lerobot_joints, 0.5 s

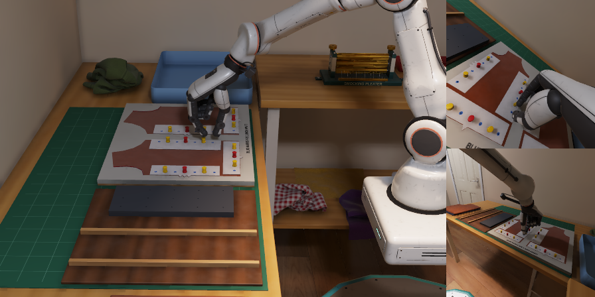R joints 32 15 107 23 38 -66, 601 -243 55, -5 0 -100, 100 0 -5, 3, tips 21 47 177, 23 81 176, 9 62 105, -14 58 93, -30 55 84. Torso joints 347. Base. Camera 562 1293 785, 0 -89 -46, -100 0 1
{"j1.pos": 32.0, "j2.pos": 14.8, "j3.pos": 107.1, "j4.pos": 23.1, "j5.pos": 37.9, "j6.pos": -65.7, "grip.pos": 3, "thumb_x.pos": 21.3, "thumb_y.pos": 46.9, "thumb_z.pos": 176.7, "index_x.pos": 22.9, "index_y.pos": 81.1, "index_z.pos": 176.3, "middle_x.pos": 9.1, "middle_y.pos": 62.2, "middle_z.pos": 105.1, "ring_x.pos": -14.0, "ring_y.pos": 57.6, "ring_z.pos": 93.4, "little_x.pos": -30.1, "little_y.pos": 55.1, "little_z.pos": 84.1, "t1.pos": 346.7, "forward.pos": 0.0, "left.pos": 0.0, "turn_left.pos": 0.0}

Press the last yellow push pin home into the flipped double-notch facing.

{"j1.pos": 31.8, "j2.pos": 12.4, "j3.pos": 104.6, "j4.pos": 16.9, "j5.pos": 43.3, "j6.pos": -61.8, "grip.pos": 6, "thumb_x.pos": 21.2, "thumb_y.pos": 47.1, "thumb_z.pos": 176.6, "index_x.pos": 20.7, "index_y.pos": 90.4, "index_z.pos": 179.6, "middle_x.pos": 9.0, "middle_y.pos": 62.2, "middle_z.pos": 105.3, "ring_x.pos": -14.3, "ring_y.pos": 57.8, "ring_z.pos": 93.0, "little_x.pos": -30.2, "little_y.pos": 55.3, "little_z.pos": 83.8, "t1.pos": 346.4, "forward.pos": 0.2, "left.pos": 0.0, "turn_left.pos": 0.0}
